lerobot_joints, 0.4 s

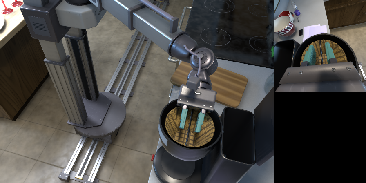R joints 36 171 171 -55 -60 -110, 647 -598 319, -1 -87 -49, -100 1 0, 30. Torso joints 854. Camera 605 -955 855, -18 62 -76, 96 28 -1
{"j1.pos": 36.2, "j2.pos": 171.0, "j3.pos": 171.0, "j4.pos": -55.0, "j5.pos": -59.6, "j6.pos": -109.5, "grip.pos": 32, "t1.pos": 853.9}

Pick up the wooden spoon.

{"j1.pos": 35.4, "j2.pos": 167.0, "j3.pos": 167.0, "j4.pos": -67.1, "j5.pos": -57.3, "j6.pos": -102.9, "grip.pos": 37, "t1.pos": 853.9}
